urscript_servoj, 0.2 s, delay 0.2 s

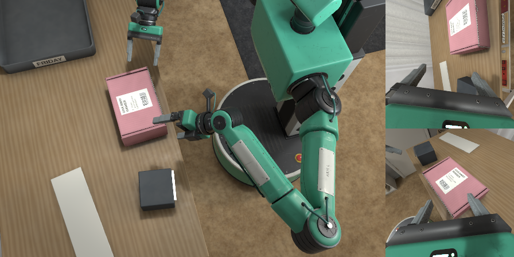R joints 90 54 -77 118 -84 52 0, 566 -103 166, 34 69 -64, 90 -43 1, 83. L joints 113 65 -93 135 -114 60 -33, 540 192 212, 74 -33 -58, -53 23 -81, 110. Torso joints 459. Base. Camera 589 653 1310, -10 -37 -92, -97 26 0
servoj([1.5765, 0.9482, -1.3409, 2.0626, -1.4689, 0.9041, 0.0038]) # right
rq_move(63) # right
servoj([1.9781, 1.1293, -1.6286, 2.3567, -1.9858, 1.0463, -0.5740]) # left
rq_move(0) # left
set_torso([0.459])
set_base([0.000, 0.000, 0.0000])

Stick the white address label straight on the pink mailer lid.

servoj([1.6111, 1.1245, -1.2914, 2.1454, -1.4704, 0.9590, 0.1017]) # right
rq_move(0) # right
servoj([1.9772, 1.1288, -1.6295, 2.3551, -1.9864, 1.0458, -0.5747]) # left
set_base([0.000, 0.000, 0.0002])
